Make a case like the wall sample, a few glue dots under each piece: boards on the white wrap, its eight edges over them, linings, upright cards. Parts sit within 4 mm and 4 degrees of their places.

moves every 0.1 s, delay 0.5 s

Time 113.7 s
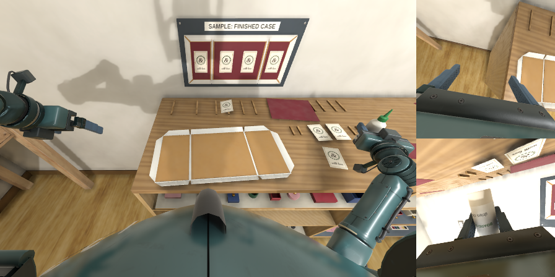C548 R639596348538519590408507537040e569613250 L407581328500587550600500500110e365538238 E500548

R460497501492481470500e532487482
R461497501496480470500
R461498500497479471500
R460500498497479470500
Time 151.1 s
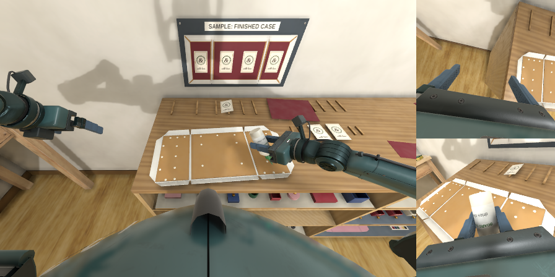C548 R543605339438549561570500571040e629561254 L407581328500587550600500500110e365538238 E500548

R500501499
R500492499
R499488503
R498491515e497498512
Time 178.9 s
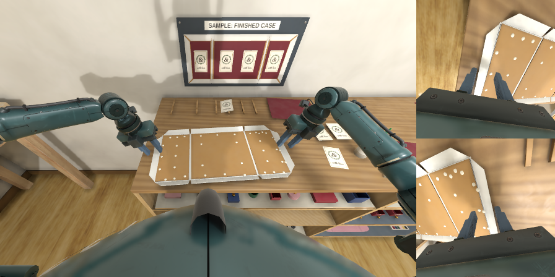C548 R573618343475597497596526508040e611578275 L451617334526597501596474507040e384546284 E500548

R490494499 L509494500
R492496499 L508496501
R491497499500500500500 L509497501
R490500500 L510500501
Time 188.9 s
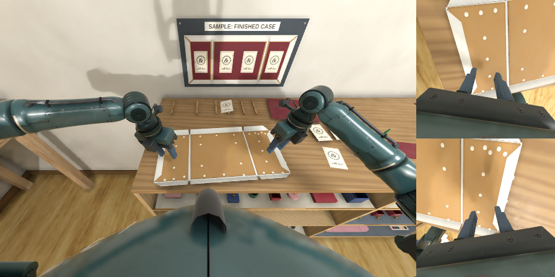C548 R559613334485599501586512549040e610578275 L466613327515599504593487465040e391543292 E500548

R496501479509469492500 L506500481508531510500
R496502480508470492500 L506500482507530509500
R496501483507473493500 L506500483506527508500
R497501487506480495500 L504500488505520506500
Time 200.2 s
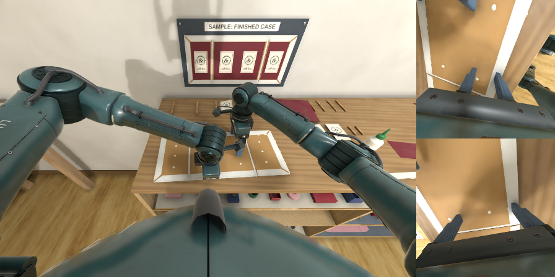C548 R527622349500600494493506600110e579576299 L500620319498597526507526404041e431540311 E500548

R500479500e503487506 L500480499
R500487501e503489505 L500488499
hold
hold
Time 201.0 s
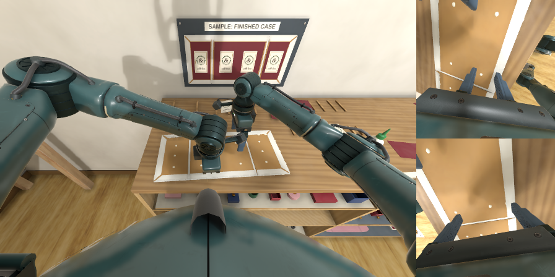C548 R527613349500600493492507599110e580571301 L500612320498596526507526404040e430536311 E500548

B500492500
B500487500
B500483500
B500479500
B500476499
B500472499
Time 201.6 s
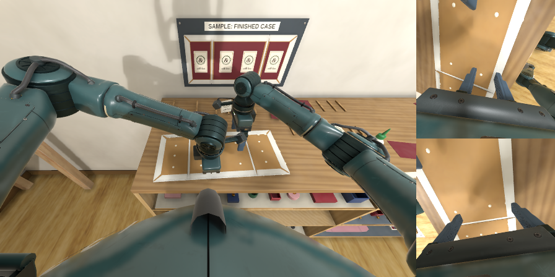C548 R528613349501600493492507599110e581571301 L500612319498597526507526404040e431536311 E500548

B500469500
B500467500
B500466499
B500464499
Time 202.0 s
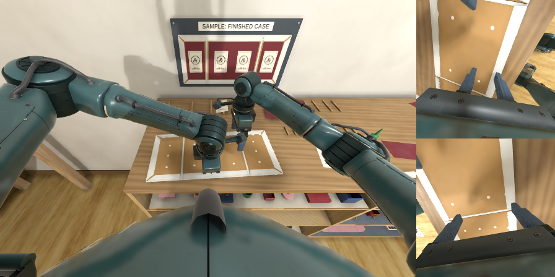C548 R528613349500600493492507599110e580571301 L500612319498597526507526404040e430536311 E500548

B500463500
B500462500
B500462500
B500463499
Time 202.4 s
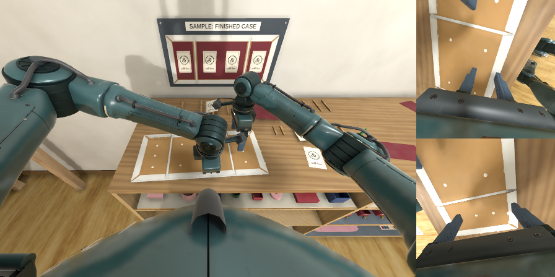C548 R527613349500600493492507599110e582571301 L500612319498597526507526404040e432536311 E500548

B500464499
B500466499
B500468500
B500470500
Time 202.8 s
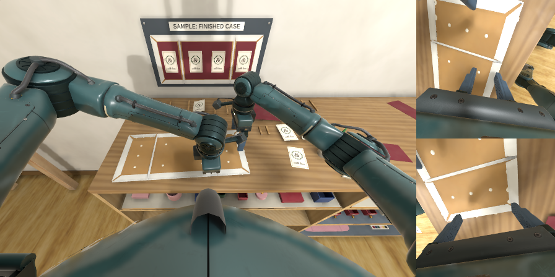C548 R527613349500600493492507599110e580571301 L500612319498597526507526404040e430536311 E500548

B500472500
B500476500
B500479500
B500483499
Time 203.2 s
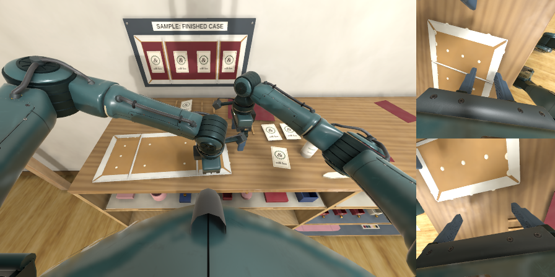C548 R527613349500600493492507599110e582571301 L500612319498597526507526404040e432536311 E500548

B499488499
B499492500
hold
hold
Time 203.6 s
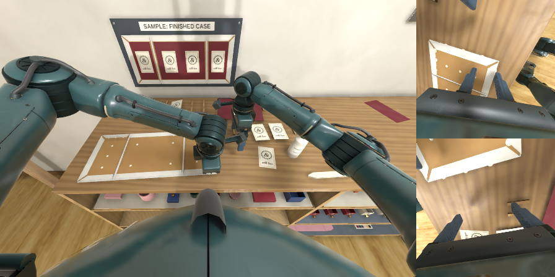C548 R527613349500600493492507599110e580571301 L500612319498597526507526404040e430536311 E500548

hold
hold
hold
R500493500e503493502 L497499500500499499500
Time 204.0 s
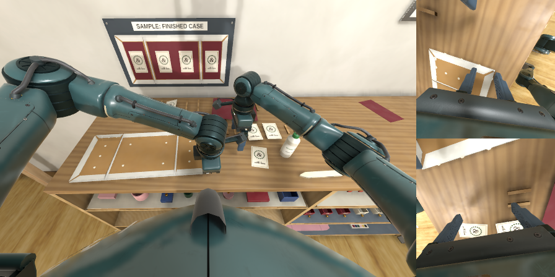C548 R527613349500600493492507599110e580571301 L500612319498596526507526404040e430536311 E500548

R500484500500501500500e506484505 L492498501501497499500
R500470500500502500500e508472509 L488496501501495498500
R500458499500503500500e510462510 L483494502501493497500
R501451499501504500500e510455510 L478492502502490496500
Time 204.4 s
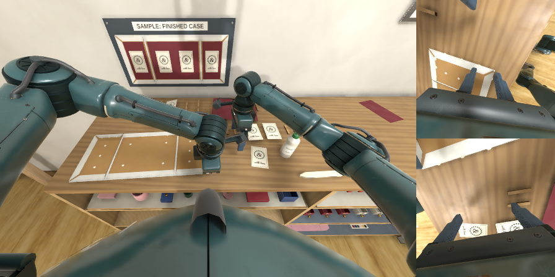C548 R527613349500600493492507599110e580571301 L500612319498597526507526404040e430536311 E500548

R503450499501504500500e510453507 L473491502502488495500
R515455499500505500500e518456499 L470490503502487494500
R529463498500505500500e524463493 L469490504502487494500
R542478497500505500500e533475485 L469490503502487494500
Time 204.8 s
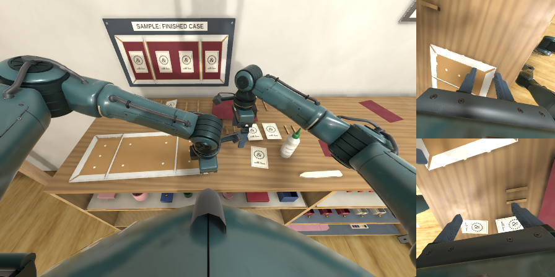C548 R527606349500600493493507600110e582564303 L497611320499596527512527404040e427535310 E500548

R549492497501504500500 L468490503502486494500
R552499497501504500500 L468489503502486495500
R553500497500504500500 L468489503502487495500
R552500497500504500500 L469490503502487494500
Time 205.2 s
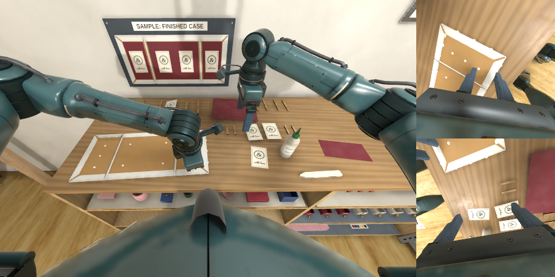C548 R532584349500600495501505600110e591541305 L485607321502595530532528410040e410533304 E500548

R552500497501504500500 L468490503502486494500
R552500497501504500500e526497475 L468490503502486495500e473497473
R552501497501504499500 L468490503502487495500e475497471
R552500497500504499500 L468490503502487495500
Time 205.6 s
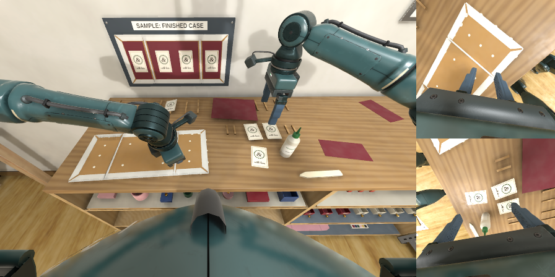C548 R550579348500600496507504600110e603538298 L473602322503594533550527418040e398532297 E500548

R552500497500504500500 L468490503502487494500
R552500497501504500500 L468489503502487494500
R552501497501504499500 L468490502502486495500
R552500497501504499500 L468490503502486495500
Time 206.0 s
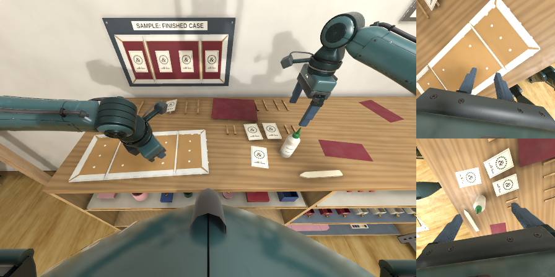C548 R573580346499600496513504599110e615539287 L459598323504593537568524431040e385532286 E500548

R552500497501504500500 L468490503502487494500
R552501497501504500500e508496488 L468489503503487494500
R551505497501504499500 L468489503503486495500
R545517497501504499500 L468490503502486495500
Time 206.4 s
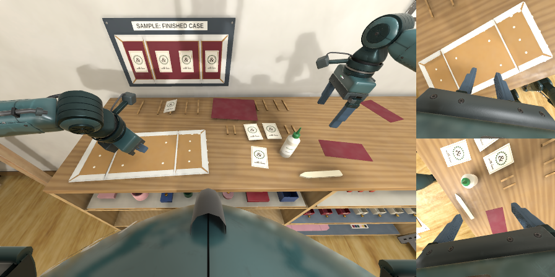C548 R599580345499600497520503598110e624539275 L443593325505591541584519449040e373533268 E500548

R535531498500504499500 L468490503502487494500
R521542500500504499500 L468490503502487494500
R508549501501504499500 L470490502502488495500
R501549501501503500500 L475492502502490496500
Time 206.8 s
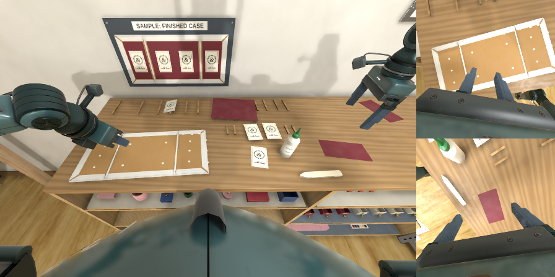C548 R622580344499600498525502597110e627538270 L429589326503589545594513468040e368535254 E500548

R500546501501503500500 L480494502501491497500
R499534501 L486496501501494497500
R499521500 L490497501501496498500
R500509500500501500500
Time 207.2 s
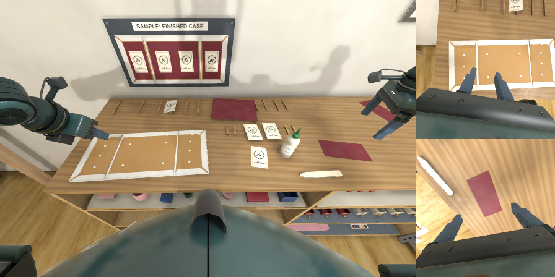C548 R634592343500600499530502595110e627541269 L417585327502588548599506485040e366537245 E500548

L499500500
hold
hold
hold
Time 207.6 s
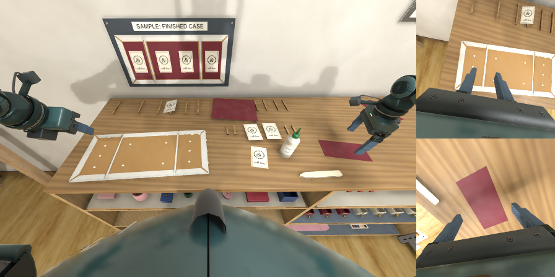C548 R634611343500600500534500594110e626547269 L408582328500587550600500498040e365538239 E500548

hold
R499506500
R499513500500499500500
R499520499499499500500
R499522499499499500500
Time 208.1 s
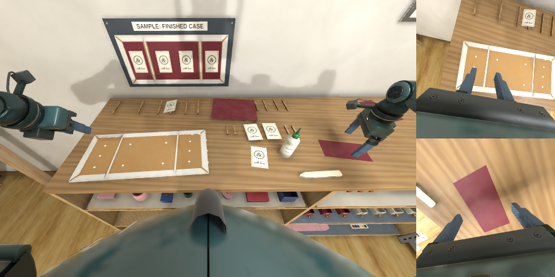C548 R634614343500600500535500594110e626548269 L407581328500586550600500500040e365538238 E500548

R499519500
R500513500
R500507500
hold
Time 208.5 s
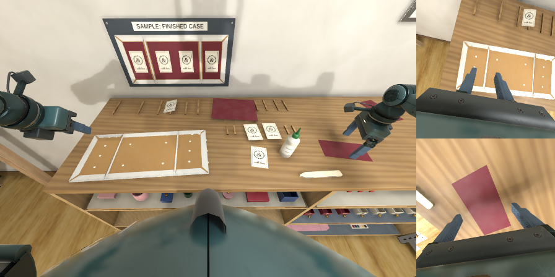C548 R634617343500600499534501594110e626549269 L407582328500586550600500500040e365538238 E500548

R500506500500501500500
R500506500500503500500
R500506500501506500500
R500506499501509501500
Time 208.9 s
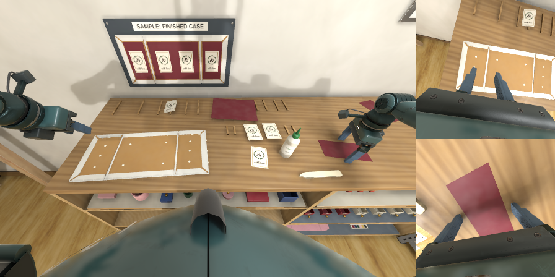C548 R634623343500600498533502594109e625552271 L407582328500586551600500500040e366538238 E500548

R499506499501512501500
R498506500500514500500
R497506500500516501500
R498506500501517501500
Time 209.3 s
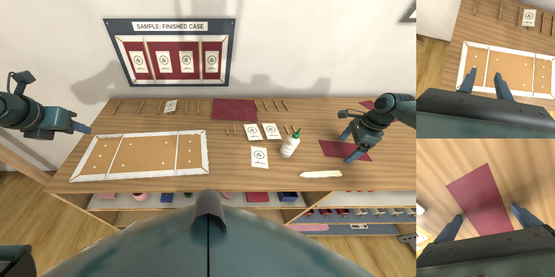C548 R634623343500600498536502593109e625552271 L407582328500586551600500500040e366538238 E500548

R498506499501517501500
R496506501501517501500
R498506500500517501500
R500506499500517501500
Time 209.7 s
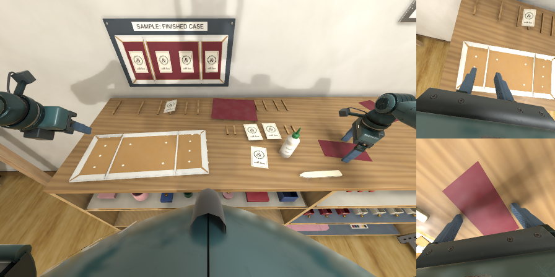C548 R634623343500600498554501584110e625552271 L407582328500586551600500500040e365538238 E500548

R500506498500517501500e501499499
R500506498500517501500e501499500
R500506498499517501500e500500500
R500506498499517501500e500502500
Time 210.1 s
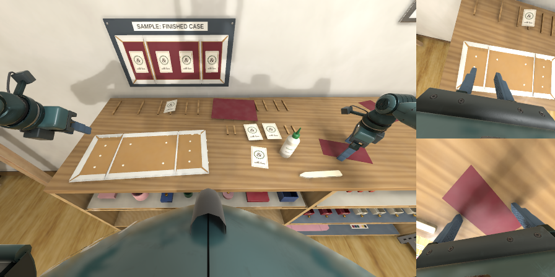C548 R634623342500600499570501571110e625552270 L407582328500586551600500500040e366538238 E500548

R500506498499516501500e500501500
R500506498499516501500
R500506498499517502500
R500506498499517502500
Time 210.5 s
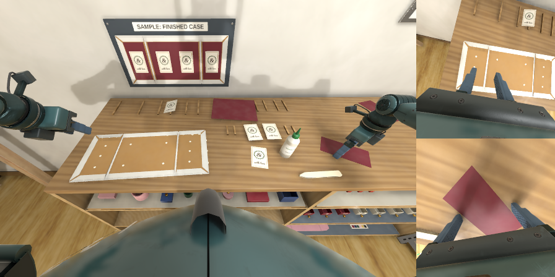C548 R634624342499600500586501552110e626551270 L407582328500586551600500500040e366538238 E500548

R500506496499517502500
R500506496499517502500
R500506497499516502500
R500506497499516502500
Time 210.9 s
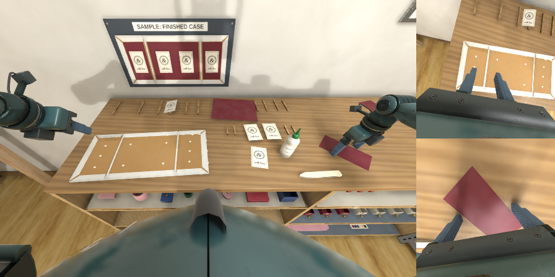C548 R634623342500600500595500530110e626551269 L407582328500586550600500500040e366538238 E500548

R499506498499517503500
R499506498499517503500
R499506498500516503500
R500507498500516503500
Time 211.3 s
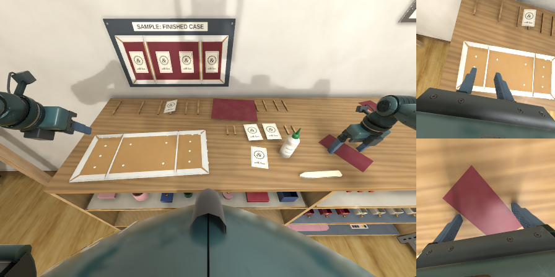C548 R634623342501600501600499506110e626551269 L407582328500586551600500500040e366538238 E500548

R499507497499516503500
R498507494499516503500
R499507496500514503500
R499507498500511503500
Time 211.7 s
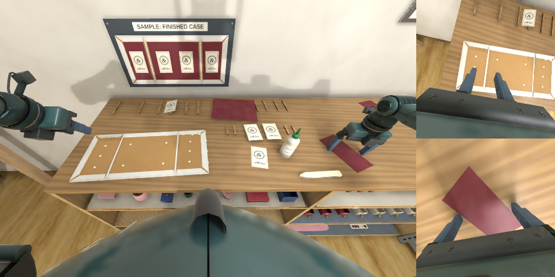C548 R634623341501600500598499481110e626551268 L407582328500586551600500500040e366538238 E500548

R499507499500507502500
R499507499500504502500
hold
R499506500
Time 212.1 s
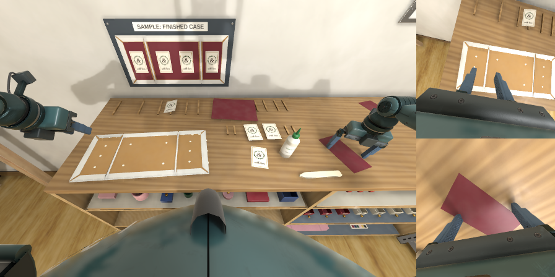C548 R635623341501600501592500460110e627552268 L407582328500586551600500500040e366538238 E500548

R498503500501499502500
R498498500501496502500
R499490499501493502500
R500482500501491501500
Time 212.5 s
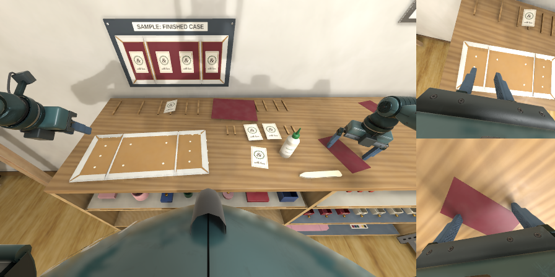C548 R635623340501600500588499452110e627552267 L407582328500586551600500500040e366538238 E500548

R500482500500492501500
R500488500500494500500
R500495500500497500500 L500500500
hold
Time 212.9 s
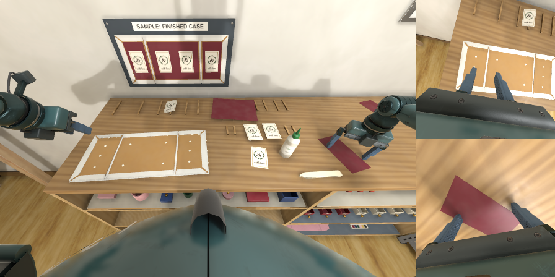C548 R634622340499600500590501457110e627551266 L407582328500586550600500500040e365538238 E500548

R500500500
hold
hold
R499500504500497500460
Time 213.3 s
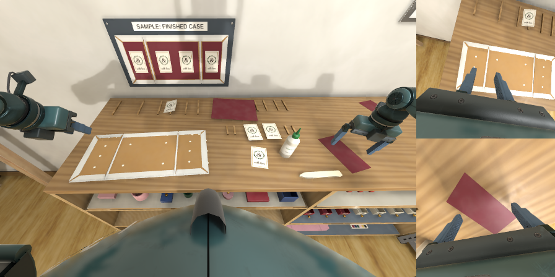C548 R634616340499600501594501466110e628549266 L407582328500586550600500500040e365538238 E500548

R497499508500494500460e497497508
R493498515500489500460
R492497520500485499460
R490498523500483499460
R490498524500482499500
R490498525501482499500
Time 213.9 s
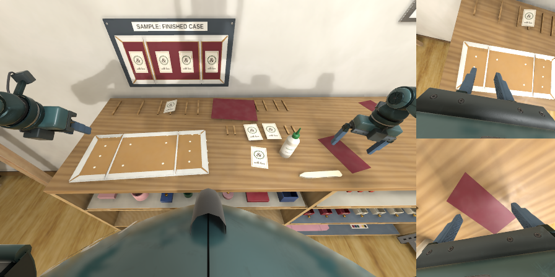C548 R634616340499600500594501467106e627549266 L407582328500586550600500500040e365538238 E500548

R490497525501482499500
R490497524500482499500
R491497523500483499500
R494499517500487499500
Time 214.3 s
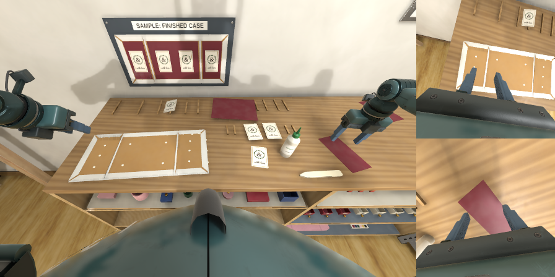C548 R630615350499600500600501491065e621549277 L407581328500586550600500500040e365538238 E500548

R496500510500492499500
hold
hold
R501500500
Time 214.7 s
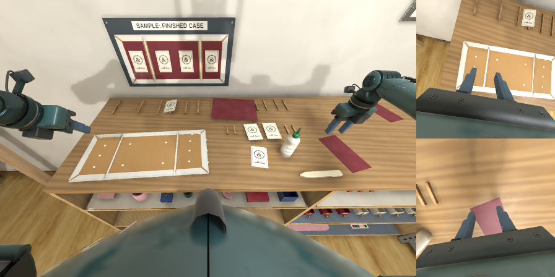C548 R626613359499600500599501515048e615550285 L407581328500586550600500500040e365538238 E500548

hold
hold
hold
R500506500
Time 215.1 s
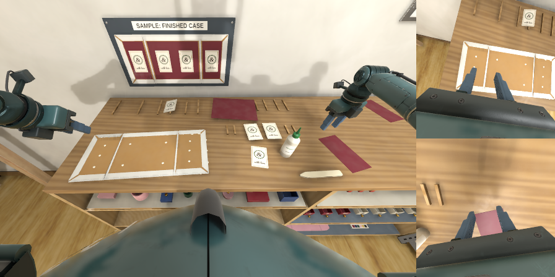C548 R624613364500600500596500528048e610549291 L407581328500586550600500500040e365538238 E500548

R501513501
R501519501500499500500
R501521501
R500519500
